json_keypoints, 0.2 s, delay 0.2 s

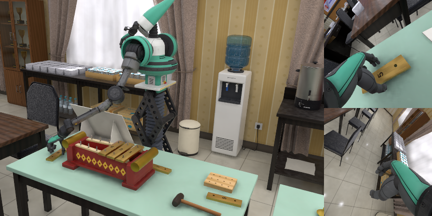R 449 -346 566, 1 1 -100, 98 -19 1, 54, tips 15 12 125, 24 81 125, 7 81 126, -10 40 66, -21 39 59. L 347 584 21, 0 0 -100, -99 -16 0, 65, tips 15 -7 124, 24 -87 126, 6 -87 125, -10 -40 66, -21 -39 60. Base. Camera -951 1819 867, 41 -86 -30, -90 -44 4
{"right": {"points": [448.5, -346.6, 685.7, 413.3, -338.8, 565.5, 485.6, -352.9, 566.0], "thumb": [14.8, 12.4, 124.5], "index": [23.6, 81.0, 125.4], "middle": [6.5, 81.1, 125.7], "ring": [-9.7, 40.3, 65.9], "little": [-21.0, 39.5, 59.4]}, "left": {"points": [347.4, 583.2, 140.6, 305.0, 577.0, 20.7, 389.4, 590.3, 20.6], "thumb": [15.0, -6.8, 124.4], "index": [23.7, -87.2, 125.5], "middle": [6.1, -87.3, 125.3], "ring": [-10.0, -40.4, 66.0], "little": [-21.0, -39.2, 59.7]}, "base": [0.0, 0.0, 0.000]}

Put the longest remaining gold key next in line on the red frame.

{"right": {"points": [448.5, -346.6, 685.7, 413.5, -338.9, 565.5, 485.4, -352.9, 566.0], "thumb": [14.8, 12.6, 124.5], "index": [23.4, 81.4, 125.4], "middle": [6.5, 81.6, 125.7], "ring": [-9.8, 40.2, 65.4], "little": [-20.8, 39.5, 59.4]}, "left": {"points": [347.6, 583.0, 134.5, 305.0, 576.9, 14.6, 389.8, 590.2, 14.5], "thumb": [15.1, -6.5, 124.4], "index": [23.6, -87.4, 125.5], "middle": [6.1, -87.4, 125.3], "ring": [-10.1, -40.8, 66.1], "little": [-20.6, -39.2, 59.7]}, "base": [0.0, 0.1, 0.000]}
